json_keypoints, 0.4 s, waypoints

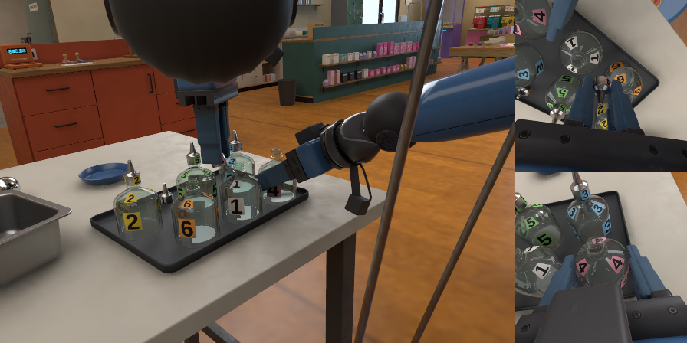R 470 35 51, 76 42 -50, 49 -87 0, 64. L 421 149 120, -3 1 -100, -82 57 3, 21. Base. Camera -109 254 282, 90 -28 -34, -32 -95 -5
{"right": {"points": [378.7, -15.1, 110.8, 449.2, 72.2, 50.8, 490.2, -1.4, 51.0]}, "left": {"points": [424.4, 148.3, 239.8, 404.2, 160.7, 120.3, 437.8, 137.3, 119.3]}, "base": [0.0, 0.0, 0.000]}

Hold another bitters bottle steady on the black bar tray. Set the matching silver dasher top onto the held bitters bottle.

{"right": {"points": [379.0, -15.1, 110.9, 451.7, 67.9, 50.9, 487.9, 2.9, 50.9]}, "left": {"points": [464.3, 78.7, 238.3, 440.0, 87.3, 120.6, 459.5, 91.2, 118.6]}}
